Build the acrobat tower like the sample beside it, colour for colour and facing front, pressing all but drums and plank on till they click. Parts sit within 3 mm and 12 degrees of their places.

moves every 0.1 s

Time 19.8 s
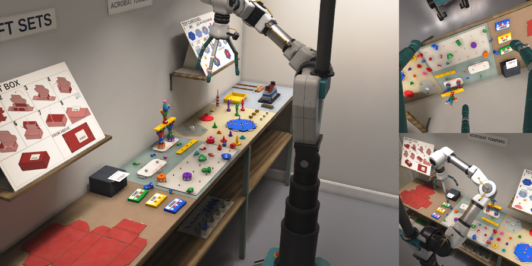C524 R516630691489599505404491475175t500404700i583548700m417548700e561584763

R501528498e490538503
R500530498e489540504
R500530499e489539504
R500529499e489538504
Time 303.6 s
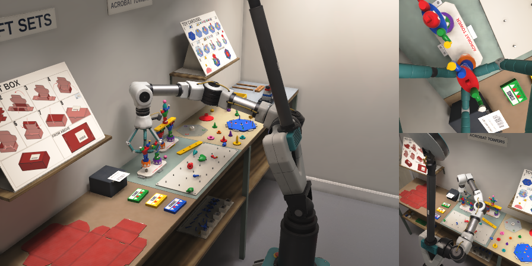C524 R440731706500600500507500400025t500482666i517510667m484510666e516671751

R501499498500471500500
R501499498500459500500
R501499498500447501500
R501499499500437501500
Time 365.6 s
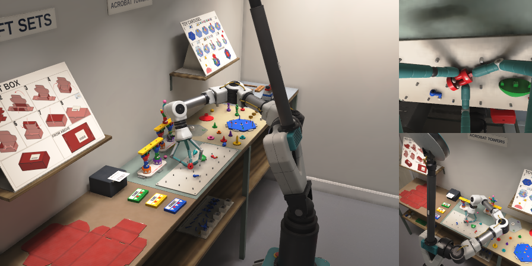C524 R492755719524593471586493550025t500481668i516510667m483510668e546685794

Rt500504497i496497497m506497496
Rt500503498i497498499m504498498
Rt500502499
Rm503497498
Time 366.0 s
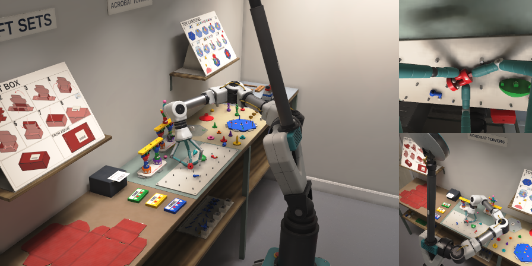C524 R492755719524593471586493550024t500482667i516509667m484510668e546685794

hold
hold
R500495499
R500491499501500501500
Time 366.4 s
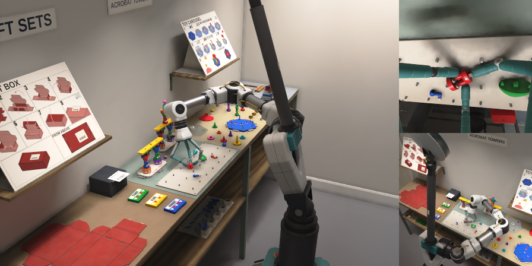C524 R492755719524593471586493550024t500482667i515509667m484510668e546685794

R499485498501499503500
R497481497502497506500
R494478497504495510500
R491476497506493514500
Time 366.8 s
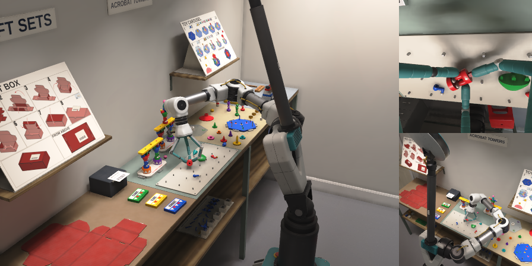C524 R490750719519595474585498552024t500482667i515509667m484510668e546682794

R489476496508491517500
R487476495510489519500e503474496
R486477495511488521500
R485478494512488521500
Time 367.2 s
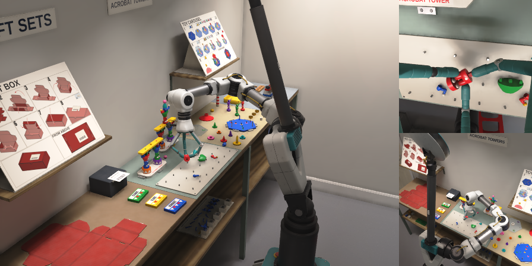C524 R485743719502599485578508562024t500482667i515509667m484510668e547674792

R485479494512488521500
R485479495513488521500
R485481495513488520500
R486481495514488520500
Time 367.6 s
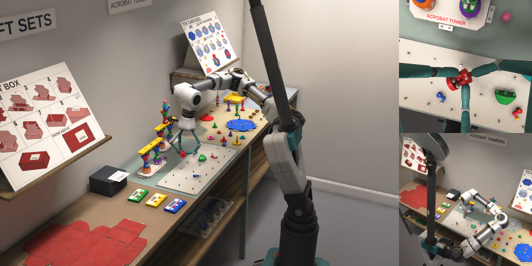C524 R479737718481598497567515573024t500482667i515509667m484510668e547667790

R485482495515488519500
R485483494516488519500
R485483494517488519500
R485484495517489518500e498478487
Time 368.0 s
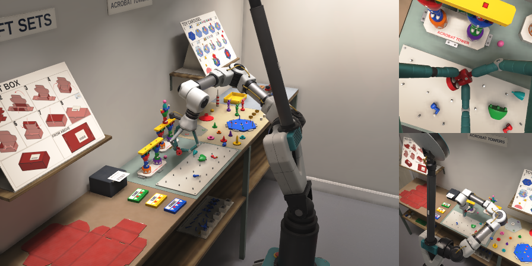C524 R473732718462592509554514583024t500482667i515509667m484510668e547660787

R485485495517489518500e497478485
R484485495518490517500
R484486495519490517500
R484486495519490517500
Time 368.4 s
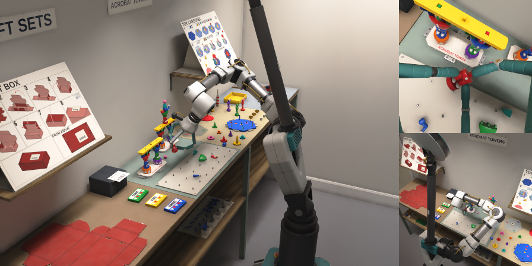C524 R467727718445581521543506590024t500482667i515509667m484510668e545653781

R484486495520491517500
R484487496520491516500
R484486495521492516500
R483486496521492515500
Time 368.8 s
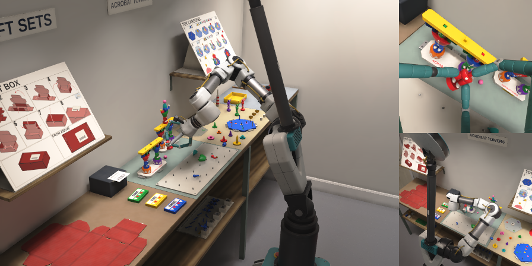C524 R461722717430565530534493594024t500482667i515509667m484510668e542648774

R482487496522493515500
R481487496522494515500
R481488496522494515500e485488467
R480487497522495515500
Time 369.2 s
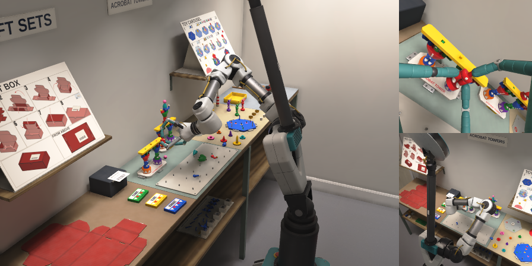C524 R454718717419545538530476592024t500482667i515509667m484510668e538643765

R479487498523496515500
R478488499523497514500t500501499i497500498
R477490499522497513500
R477490500519498512500
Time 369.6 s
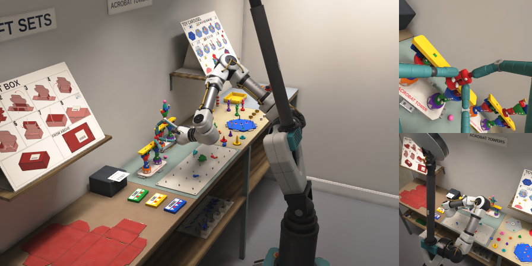C524 R446713718413523543531460586024t500481667i514510666m484509667e533641754

R479492502516499509500i499499500
R481495503512499507500
R487497503
hold
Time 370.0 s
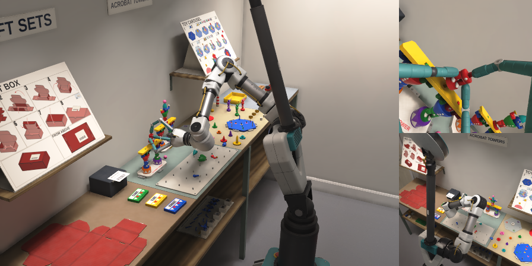C524 R441711719411512544534452581024t500481667i515510667m484509667e530641748

hold
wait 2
R500500499501500499500
R500501499502500499500
R500504499504500498500
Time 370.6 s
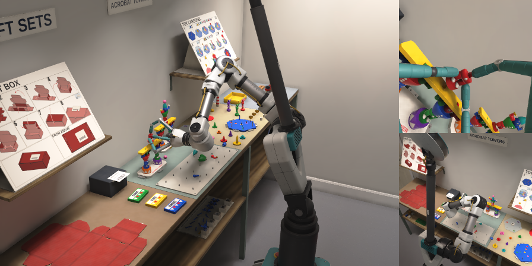C524 R440711719411511544534451580024t500481667i515510667m484509667e530642748

R500506499504500498500
R500508499504499498500
R500508499t500503499i499498499
hold
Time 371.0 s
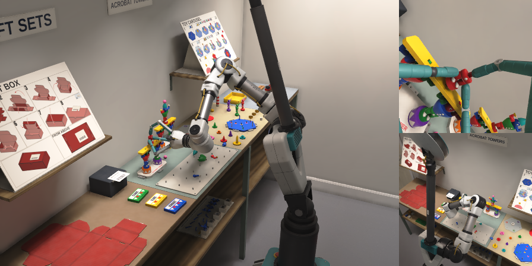C524 R440713719411511544532447578024t500481667i515510667m484509667e529642747

hold
hold
hold
Rt500502500
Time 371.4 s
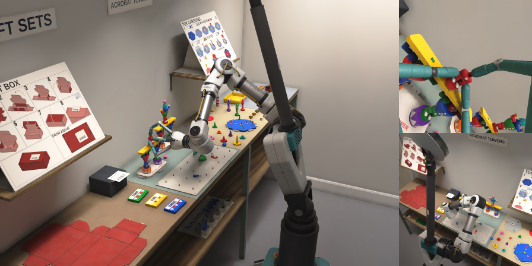C524 R440714719411511544532447578024t500481667i515509667m484510667e528643747

Rt500501500i500499500m501499500
Rt500499500i501500500m499500500
Ri501501500m499501500
Rt500498500i502501500m498501500
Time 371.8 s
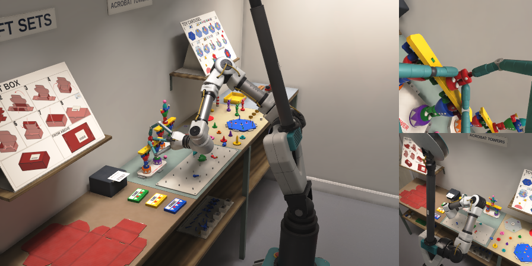C524 R440714719411511544532447578026t500480667i516510667m483510667e528643747

Ri502501500
Ri501501500
Ri501501500
R501499498m499500500
R505498496
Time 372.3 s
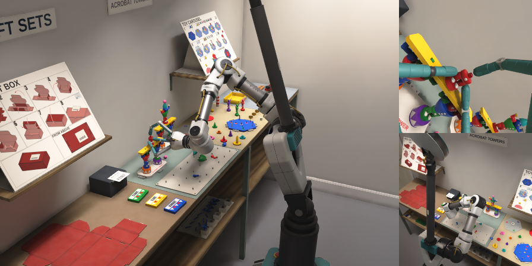C524 R440714719411511544532447578030t500479668i518511667m482511668e528643747

R509498494i501500501
R514497492
R516497491m501500500
R517496491499501498500t500503498i497498498m504498498
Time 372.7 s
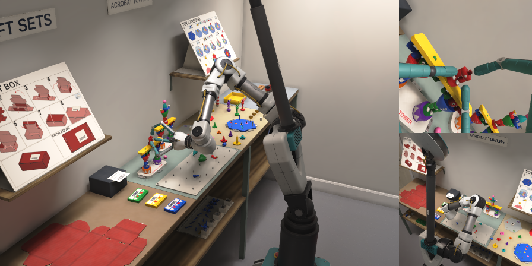C524 R443714717411511544532447578030t500479668i519511668m481511668e528642746

R516494491497501495500t500501500i499500500m501500500
R514493493494501490500e514488513
R510490494491501486500i501500501
R507489496488501482500
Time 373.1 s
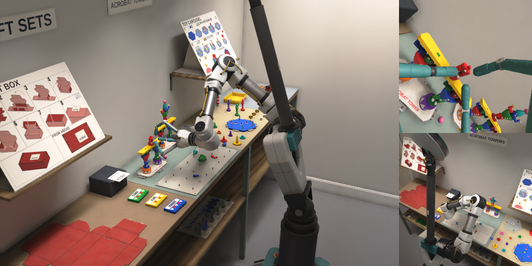C524 R448713716413520544528448581028t500479667i518510668m482510667e531639748

R503489497486501480500
R501489498485501479500
R499489499484501478500
R497489499484501477500
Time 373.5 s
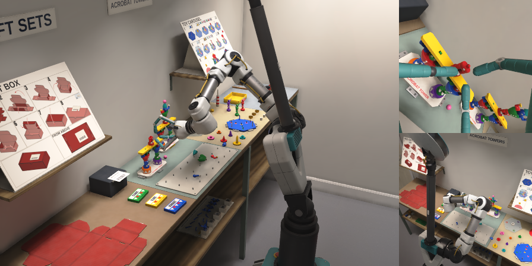C524 R449712715420545541519455587028t500479667i518510668m482511667e538637758

R496488499484501477500
R495489500485502477500
R494489500485502478500
R493490501485503477500
